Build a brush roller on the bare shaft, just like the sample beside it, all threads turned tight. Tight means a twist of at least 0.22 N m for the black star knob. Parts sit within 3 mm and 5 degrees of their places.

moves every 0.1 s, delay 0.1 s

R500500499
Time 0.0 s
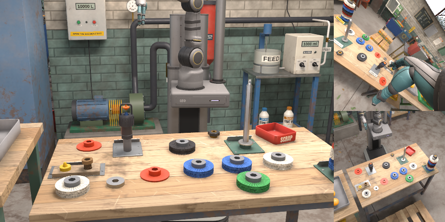C519 R479534643500600500501500400080t513490603i518589604m503590605e535515711

Rm500499500
Ri498500500m500484499
Ri496500500m500463488
Ri496500500m501453468
Ri497500500m502464463
Rm501484473
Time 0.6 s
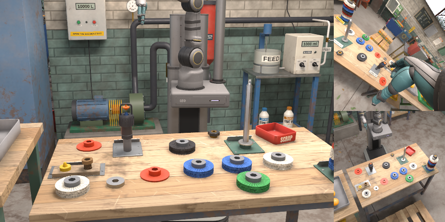C519 R479534643500600500501500400062t513490603i514589604m504541578e535515711

Rm501496488
Rm500499494
Rm500500496
Rm500500497 B503497502
B511490506
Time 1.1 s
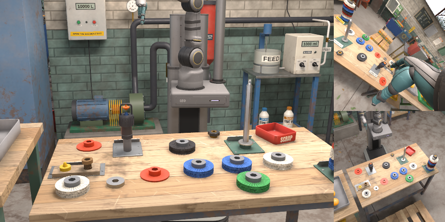C519 R479534643500600500501500400060t513489603i513589604m505537563e535515711

B523479512
B534469518
B542462522
B547458525
B548457525
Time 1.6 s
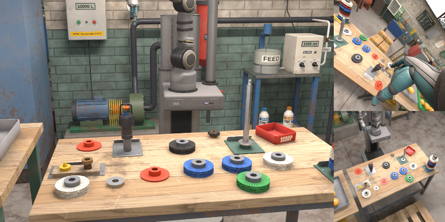C519 R469534623500600500507500400060t513489603i513589604m505537562e521515694

B546460524
B539465521
B531473517
B519482511
hold
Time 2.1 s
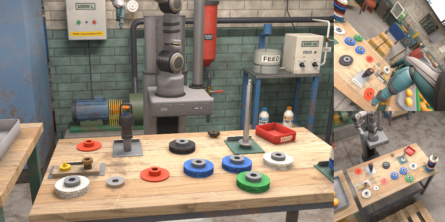C519 R460534600500600500513500401060t513489603i513589604m505537562e507515675

hold
hold
hold
hold
R503506492500501499500t500504501i500497501
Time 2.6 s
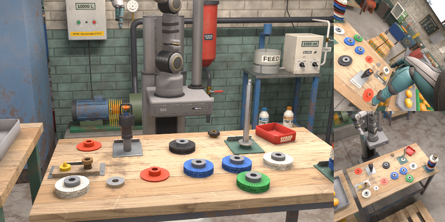C519 R460534600500600500514500401060t513489603i513589604m505537562e507515675

R509513484t500509501i500491501
R518524472501502497500i500489501
R524531464501502497500t500506500i500494500
R529536459500503496500t500505500i500497500
R531538458500502496500t500505501i500495501
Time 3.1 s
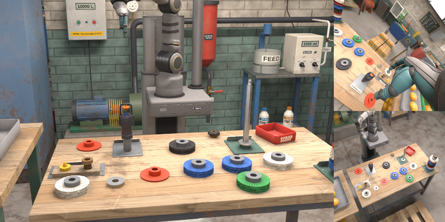C519 R468544589504600501511500401045t513499604i513578605m505537562e507515674

R532538458500502495500t500502500i500498500
R532539458500502495500t500501500
R532539457500503495500
R532538457500503496500
R533538458500503496500
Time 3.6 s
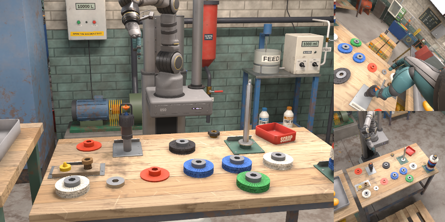C519 R482561571511599501507501400041t513502605i513576605m505537562e504516667

R534538460500503496500
R536539462499503495500
R537539464499502495500
R539539466499502495500
R541539469500502496500
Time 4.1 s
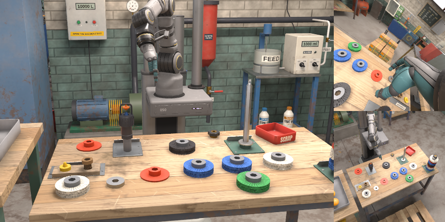C519 R498578554518598501503500400041t513502605i513576605m505537562e500518656

R543539472500503496500
R544539474500503496500
R546539477499503495500
R547539479499503495500
R549539482499503495500
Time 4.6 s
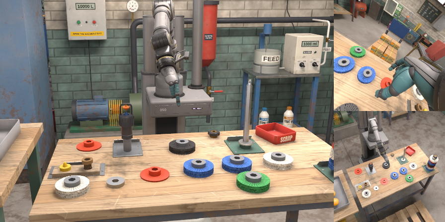C519 R518595543524597500499500400041t513502605i513576605m505537562e501523643

R549538484500503496500
R550538485500502496500
R550538485499502496500
R550538485499502495500
R549538485499503495500
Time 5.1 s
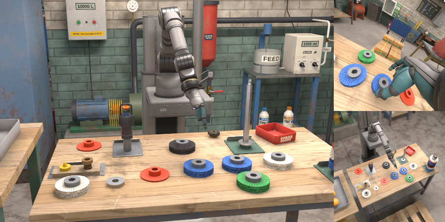C519 R540612536530595499496500400041t513502605i513576605m505537562e510531631

R549537485499503495500
R548536486499503496500
R540530488499502497500
R530523491500501498500
R517513495500501498500
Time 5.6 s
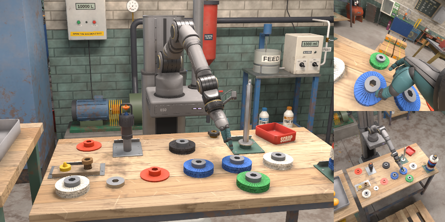C519 R560626530535593498492500400041t513502605i513576605m505537562e522543622

hold
hold
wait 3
R499499499
R498499499
hold
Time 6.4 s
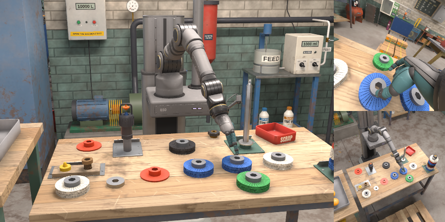C519 R562628530536593497492500400041t513502605i513576605m505537562e523545621

hold
hold
R501505502
R503511503
R505518504
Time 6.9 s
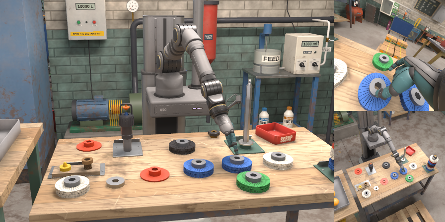C519 R562629530536593497492500400041t513502605i513576605m505537562e523545621

R505521504t500502500i500496500
R503520503t500504500i500494500
R502518502
R501511501t500504500i500494500
Ri500495500
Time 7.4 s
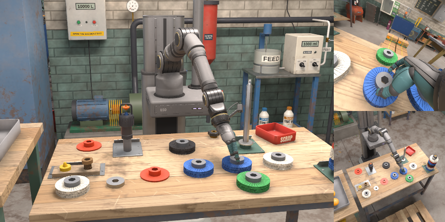C519 R563637531536593497492500400035t513506605i513570605m505537562e525549619

Rt500503500i500495500
Rt500503500i500495500
Rt500504500i499500500
Rt500503500i500497500
Rt500509500i500491499m500500498
R499496500t501515498i502484497m500500497
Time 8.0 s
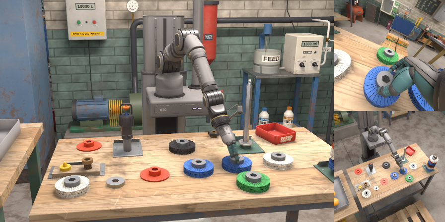C519 R563638531536593497492500400030t513509605i513566605m505537562e525549619

R499487500t501516498i502484497
R500474501t501518498i502482497m500500497
R502457505499502500500
R504443511500503500500m500500497
R505435516500505500500
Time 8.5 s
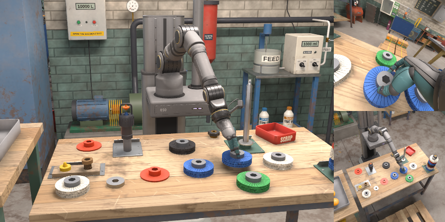C519 R564628532536593496491500400028t513510605i513564606m505537558e526542625

R506433520500506500500
R507434522500507500500t501518497m500500498
R508434523500507500500
R507434523501507500500
R507434522500507500500m500500498
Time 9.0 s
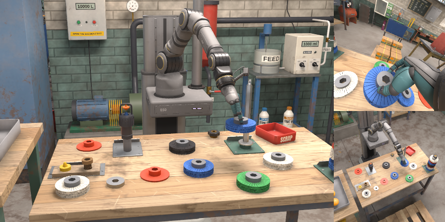C519 R567600541536593493481500402028t513510605i513564606m505537555e529528642

R507434521500507500500
R508434521500507500500
R508437523501507500500m500501499
R509444527501508501500
R514465539500508501500
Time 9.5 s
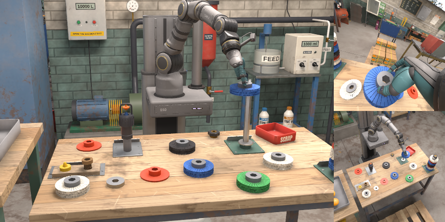C519 R571571551536593489471500404028t513510605i513565606m505537553e527522654

R518487549500508500500
R519503550500506500500
R514507540500504500500
R508505523
hold
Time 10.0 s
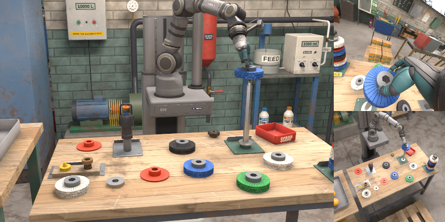C519 R577567569534593485462499408028t513510605i513565606m505538553e522518664

R500501502501501500500
hold
hold
R500507499
R501515498500501500500
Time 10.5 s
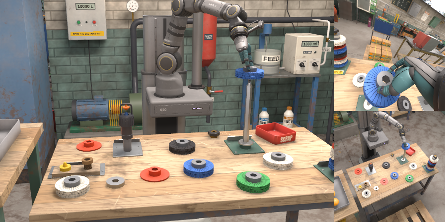C519 R578567571534593485461500408028t513510605i513565606m505538553e522518664

R501523498
R501526499
R500532500
R499539500499500499500
R498549500498500496500
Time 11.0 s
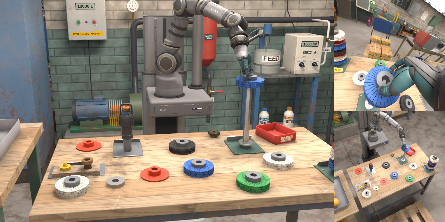C519 R579578570533593485460500408028t513510605i513565606m505538553e525519663

R498556500496500492500
R498560500496500490500
R498561500496500491500
R498561501498500494500
R499561500
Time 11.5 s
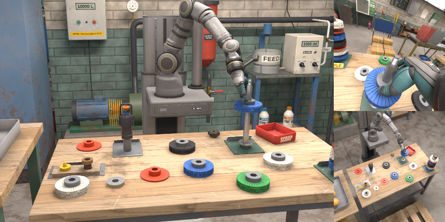C519 R578603570543588480460499408028t512510604i513565606m505538553e536523663

R499559500
R499557500
R499546500
R499534499t502513499i501487498
R500518499500500501500t500504500i500495500
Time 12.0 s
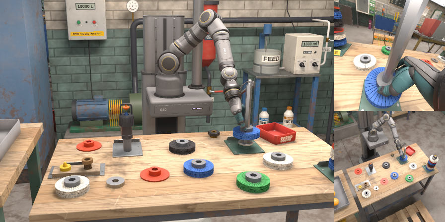C519 R578627570544587480460499408028t512510604i513565606m505538553e556539664

R500507499501500502500t500499500i500501500
Rt500499500i500501500
Rt500498500i500502500
Rt500498500i500502500
Rt500495500i500507500m500500501
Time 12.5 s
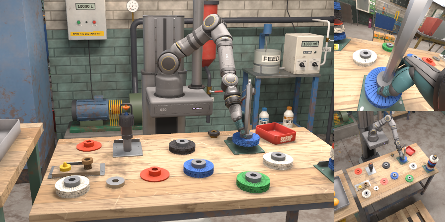C519 R579631570542588481460499408032t513507605i513568606m505538553e557540663

R499499500m500499505
Rt500498500m500498506
R498498500t500497500i500504500m500499506
R495490501t500498500m500500505
R491478503
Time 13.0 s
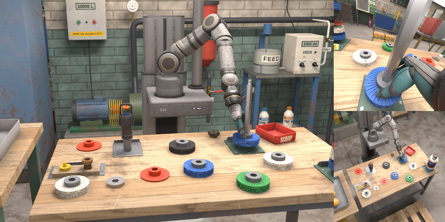C519 R578630570542588481460499408041t512502605i513576606m505536560e556539663

R487461505500501500500i500501499
R486447506m500500501
R489438504501503501500
R494434502501504501500e437463500
R498432500501505501500
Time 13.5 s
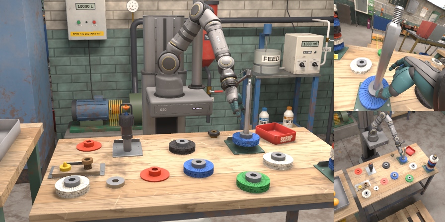C519 R574608572541589480457499410042t512502605i513577605m505536562e537523665

R499431499501505501500
R501432497501505501500
R504434494501505502500
R510437486501505502500
R516443478501506502500
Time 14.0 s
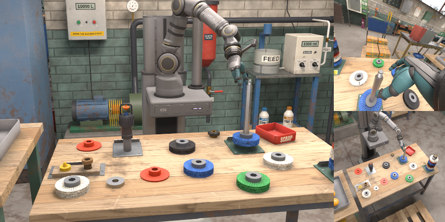C519 R575579570538590478451499413042t512502605i513577605m505536562e522518665

R525462466501506501500
R533485458501505501500
R534514456501505501500
R531535459501505501500
R525550466500505501500
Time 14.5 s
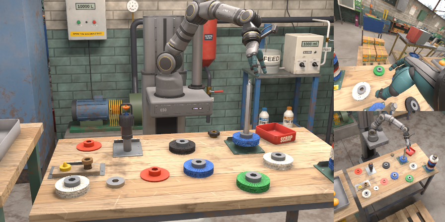C519 R587574554534591477443500418042t512502605i513577605m505536562e541529654

R520558472500505500500
R516561477500505500500
R513563481500505500500
R512564483500505501500
R511564485500505501500
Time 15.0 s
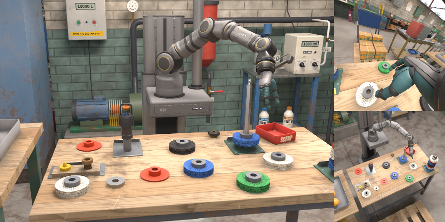C519 R595600544531592475437500422042t512502605i513577605m505536562e553546643

R510564485500505501500
R510561485501504500500
R508552488501503500500
R506539491501502500500
R503522495
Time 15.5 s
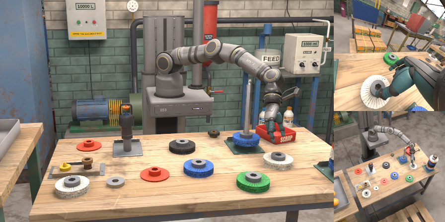C519 R599625539528593475433500426042t512502605i513577605m505536562e557567634

hold
R500501499
hold
hold
R499509500
R500518500t500502500i500496500
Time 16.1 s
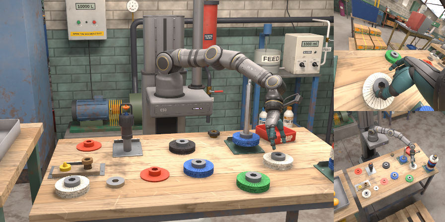C519 R600628538528593475432500426042t512502605i513577605m505536562e556570632

R500527500t500504500i500493500
R500526500
R499518500t500504500i500494500
R499508500t500503500i500494500
Rt500503500i500495500
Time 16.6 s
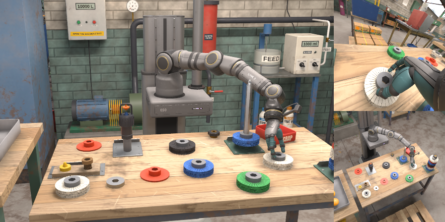C519 R600638538528593475432500426033t512506605i513569605m505536562e557576631

Rt500503500i500495500
Rt500504500i500500501
Ri500496500
Rt501509500i501490499m500500498
R499496500t501515499i501483497m500500497
R499487500t501516498
R500475502t501518497i502483496m500500497
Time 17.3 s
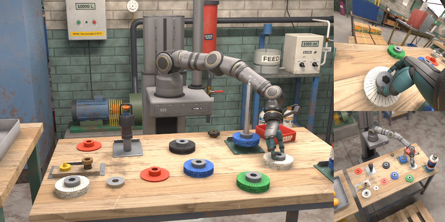C519 R600637538528593475432500426028t512509605i512564605m505536560e557575632

R501460507500498500500
R503448514500496500500i502483496m500500497
R504441522500494500500
R505440529500493500500
R505441532500492500500m500500498
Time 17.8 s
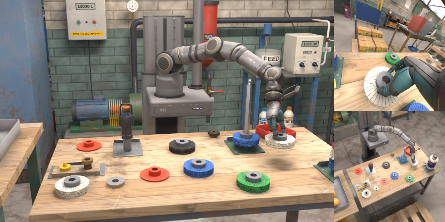C519 R602616544529593476437500422028t512509604i512564605m505536556e557556640

R506441533500492501500
R505441532500492501500
R506441531501492500500m500501498
R505440529501491500500
R504439527501491500500
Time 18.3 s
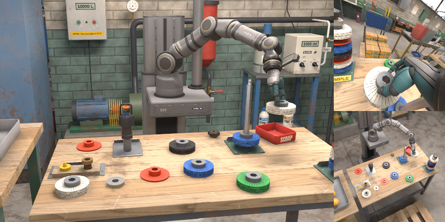C519 R605590559532593480447500415028t512509604i512564605m505537553e551538652

R503437521500491500500
R497439516500491500500
R479450512500490500500
R459466510500489500500
R442484510500490500500
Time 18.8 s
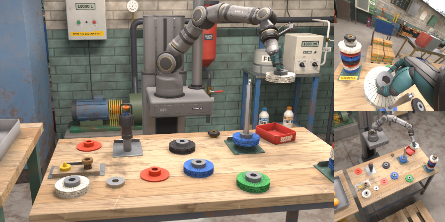C519 R600567566534593485460500408028t512509604i512564605m505537553e540527657

R438496510500491500500
R447504509500493500500
R459505507501494500500
R476504504
hold
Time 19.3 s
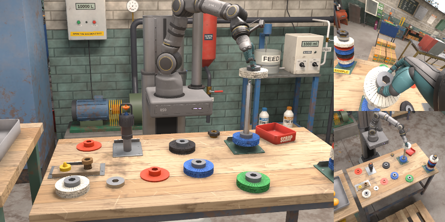C519 R579567570536593489471500404028t512509604i512564605m505537553e521518664

hold
hold
hold
hold
R499507498500499500500
R499516497
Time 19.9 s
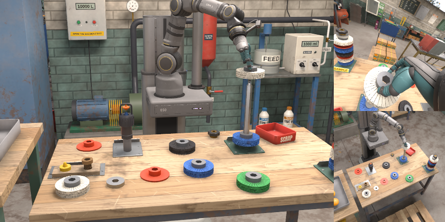C519 R579568570536593489471500404028t512509604i512564605m505537553e520517664

R499524497
R499527499500499500500
R499533500
R499541500500500499500t500518498
R498552499499500495500
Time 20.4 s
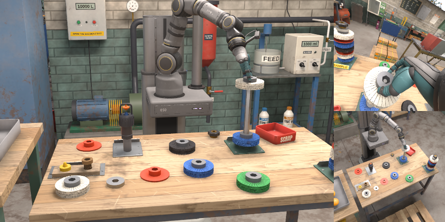C519 R579581570536593490472500404028t512509604i512564605m505537553e523518663

R498558499497500491500
R497562500497500490500
R498563500498500492500
R498562500499500495500
R499560500
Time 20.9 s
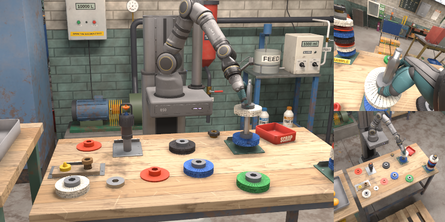C519 R578607570546588487472500404029t511509604i512563605m505537553e534523660

R499548500
R499535499t501513499i502487498
R499519499500500501500t500504500i500496500
R499508499500500502500t500499500i500501500
Rt500499500i500501500
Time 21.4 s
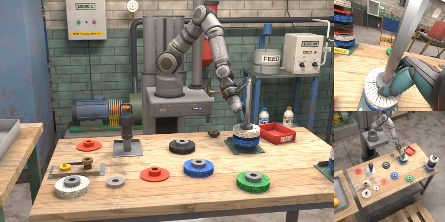C519 R578622570546588487472500404030t511508605i512564605m505537553e545530658

Rt500498500i500502500
Rt500498500i500502500
Rt500495500i500507500m500500501
Rt501495500i500508500m500499505
Rt501498500m500499506
R499498500t501503500i500501500m500499506
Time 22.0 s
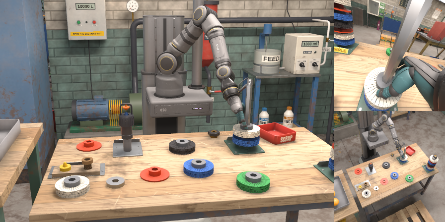C519 R578622570545588487472500404039t512502605i512572605m505537556e545530658

R494490501m500500505
R486482500501501501500
R470477493501504501500
R456480484501508501500
R447491473500511501500
